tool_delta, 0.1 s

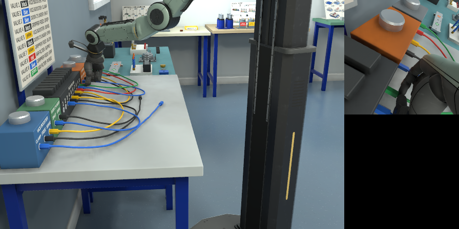R -389 459 1622, -18 96 -23, -6 22 97, 0, tips 23 45 129, 26 64 132, 8 53 82, -14 50 73. Base. Camera 1357, 0 35 94, 100 1 0

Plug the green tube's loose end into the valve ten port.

R498500500500500500504t499494500i498510498m500500505r500499506 B500500500
